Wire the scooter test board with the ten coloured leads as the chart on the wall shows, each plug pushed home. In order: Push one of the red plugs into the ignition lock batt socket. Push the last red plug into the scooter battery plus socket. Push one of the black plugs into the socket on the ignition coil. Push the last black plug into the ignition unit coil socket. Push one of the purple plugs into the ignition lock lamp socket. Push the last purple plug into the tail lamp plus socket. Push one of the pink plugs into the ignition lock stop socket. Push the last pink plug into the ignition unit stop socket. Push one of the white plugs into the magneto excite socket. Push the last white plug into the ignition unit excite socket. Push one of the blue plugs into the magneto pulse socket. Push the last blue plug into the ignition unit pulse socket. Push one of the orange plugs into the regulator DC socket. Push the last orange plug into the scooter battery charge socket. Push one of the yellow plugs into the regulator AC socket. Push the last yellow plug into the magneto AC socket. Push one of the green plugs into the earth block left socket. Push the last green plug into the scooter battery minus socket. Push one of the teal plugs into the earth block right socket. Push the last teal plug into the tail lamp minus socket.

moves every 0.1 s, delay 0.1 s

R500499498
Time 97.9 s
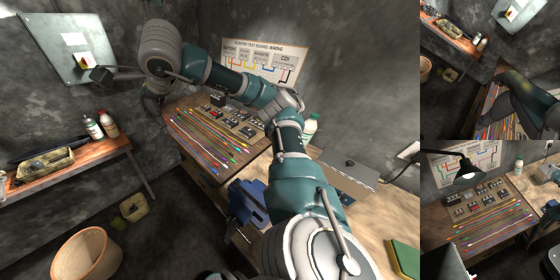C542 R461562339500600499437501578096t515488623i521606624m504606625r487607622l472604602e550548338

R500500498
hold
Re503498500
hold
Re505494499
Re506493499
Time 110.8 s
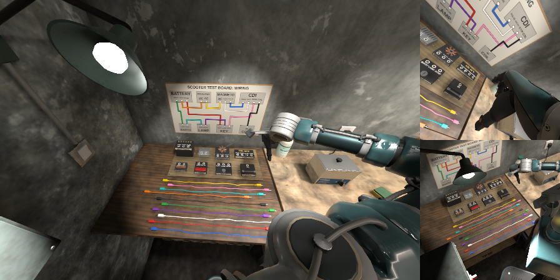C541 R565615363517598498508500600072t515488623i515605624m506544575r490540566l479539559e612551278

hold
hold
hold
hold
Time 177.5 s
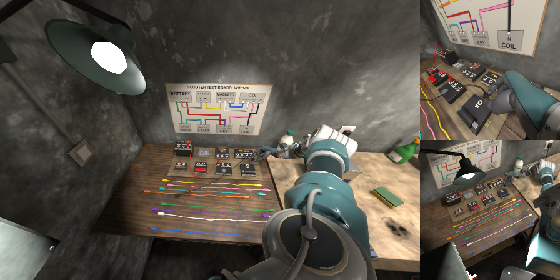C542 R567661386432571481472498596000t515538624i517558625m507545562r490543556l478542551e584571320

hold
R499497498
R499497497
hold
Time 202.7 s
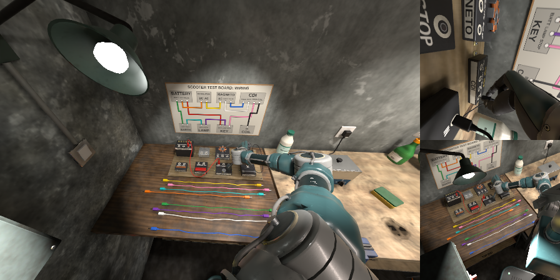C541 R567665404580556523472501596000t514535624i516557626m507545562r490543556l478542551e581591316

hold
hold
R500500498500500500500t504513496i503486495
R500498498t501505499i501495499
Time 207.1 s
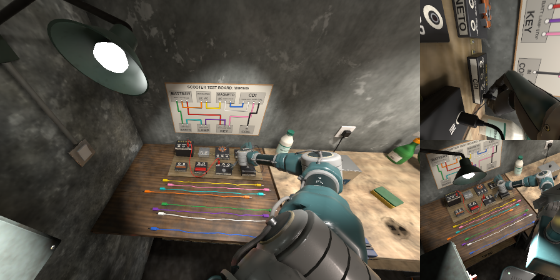C541 R569668403570566526471493596000t508540622i516559626m507545563r490543555l478542551e585588314

hold
R500502497499500500500t505516494i503480493
R499497498500500500500t500501500i500499500
R494490496t500499500i500501500
R488482493t500499499i500501499
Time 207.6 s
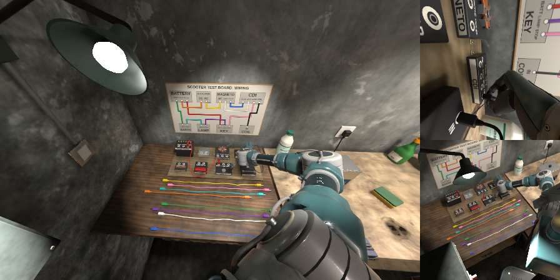C542 R568666402570567526471493596000t509538623i515561626m507545563r490543555l478542551e586587313

R486469490500501500500t500499499i500501499
R489462485500502500500t500498500i500502500
R495465474499504500500t503495501m500499505r500498504l500498504
R498475461499505501500t505495502i500501500m500499504l500499503
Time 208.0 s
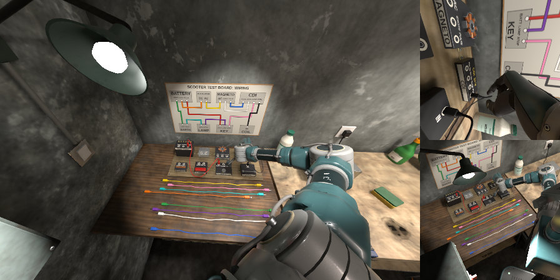C542 R564654398571567525473493596002t509537622i515563626m507545563r490543556l478542551e588581313

R500486452499506500500m500499507r500498507l501498506
R500494448498506500500t503498501r500500504l501500503
R500499447498506500500i500499500m500501504r500500504l500500503
R500501448499506500500t501499500m500500502l500500502
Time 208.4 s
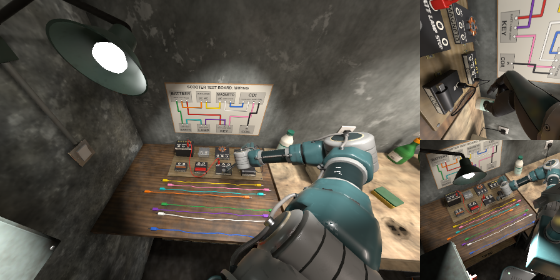C542 R563649378572568518481495598007t514532624i516563626m507543570r490541563l478540557e593569312

R500505448499506501500m499500502r500500502
R500509447498506501500m499500502r500500502l501500501
R500513448498506500500m500500502l501500501
R500518450498506500500r500499501
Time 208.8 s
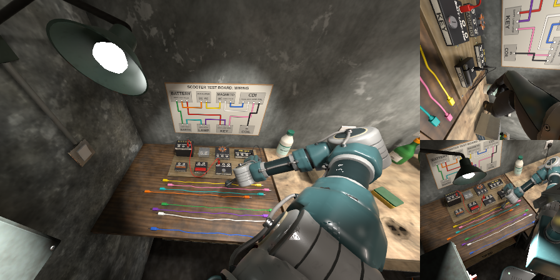C541 R563652353572568510490497599007t514531624i516562626m506544573r490541566l479540559e594566311

R500521452499506500500m500500501
R500524453499506500500
R500525454499506501500
R500525455499506501500
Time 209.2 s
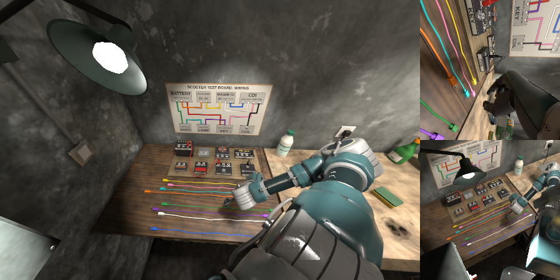C541 R563660336572569504497498600007t514531624i516562626m506544574r490540566l479540559e594573310

R500524458499506500500e497526494
R499521463499505500500
R499518470499503500500
R500514476499502500500
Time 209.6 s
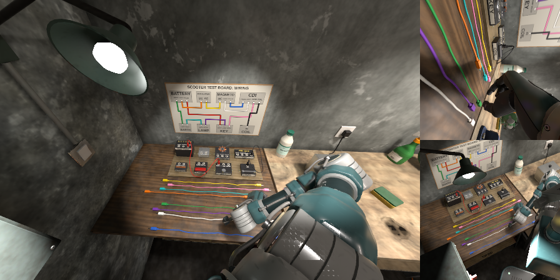C541 R563671318572570497505499600007t514531624i516562626m506544574r490540566l479540559e593587306

R500508486
R500503495500501500500
R499500499
hold
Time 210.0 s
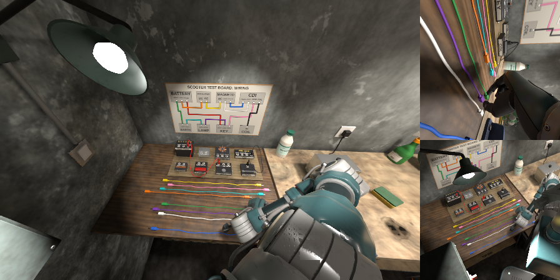C541 R563673314572570496506500600007t514531624i516562626m506544574r490540566l479540559e592590305

R500500499
R506504500
R510508500500501500500
R508510500
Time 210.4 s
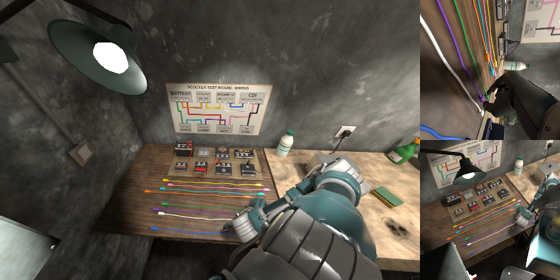C541 R566675314572569495507500600007t514531624i516562626m506544574r490540566l479540559e593589305

R503510499
R500506499
hold
hold
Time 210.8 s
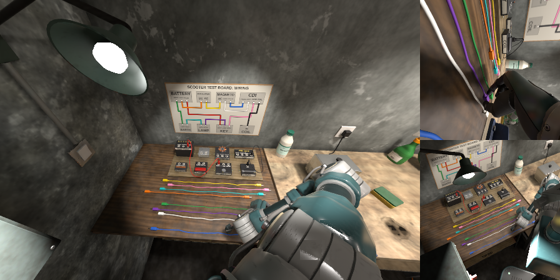C541 R566677314572570495507500600007t514531624i516562626m506544574r490540566l479540559e593590304

hold
hold
R500500500
R500501500
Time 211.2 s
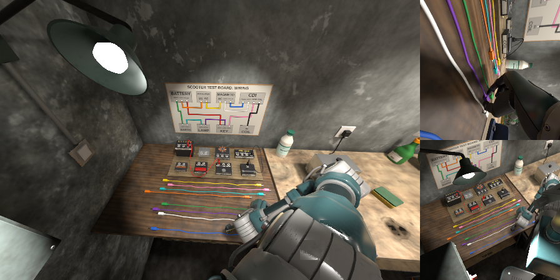C541 R566677314572570495507500600007t514531624i516562626m506544574r490540566l479540559e593590304

hold
R499500499
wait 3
R499499500
hold
hold
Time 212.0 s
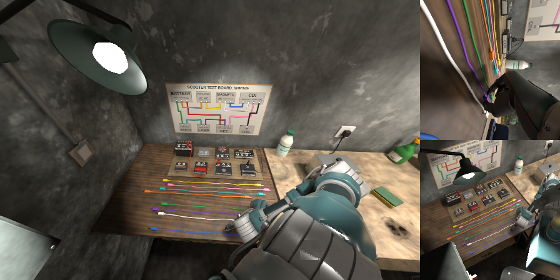C541 R566678315572570495507500600007t514531624i516562626m506544574r490540566l479540559e593590304

hold
Rt500504500i500494500
hold
Rt501504500i501494499
Rt501500500
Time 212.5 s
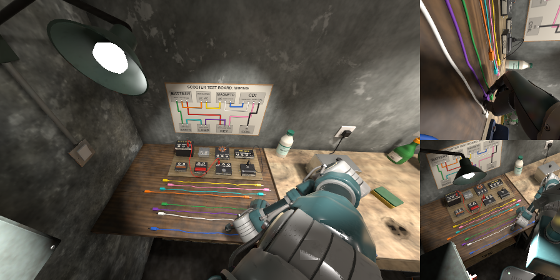C541 R566677315572570495507500600002t515533624i516558626m506544574r490540566l479540559e593590304

Rt502512496i503486495m500500499r500500499l500500499
Rt503525490i505475489m500500497r500500497l500500497
Rt504532485i506469483
Rm500500497r500500497l501501498
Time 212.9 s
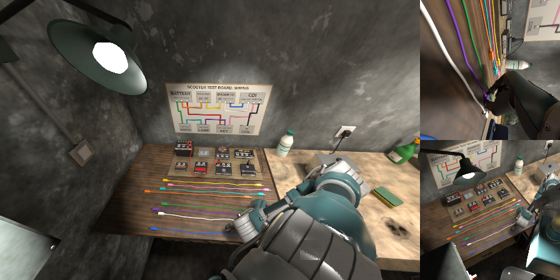C541 R566677315572570495507500600000t515535624i516555625m506544572r490540563l478540557e593590304

Rt504531485i506469483m500500497r500500497l501501498
Rm500500497l501501498
Rm500500497r500500497l500500498
hold
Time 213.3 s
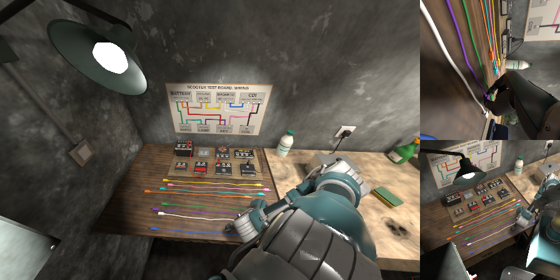C541 R566677315572570495507500600000t514536623i517556625m506544568r490540560l479541554e593590304

R499494500500500501500t506530486m500500497r500501497l500500498
R499484501500499503500
R498474503500498508500i506468482m500500497r500501498l500501498
R498466506500497513500
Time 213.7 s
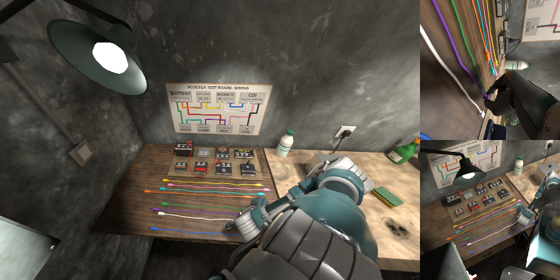C541 R566673315569572496506500600000t514536623i517556625m506544565r490541558l478541552e594587305

R496463510501496517500
R493465516501495519500m500501498r500501499
R490471521500495519500
R487476526499495519500
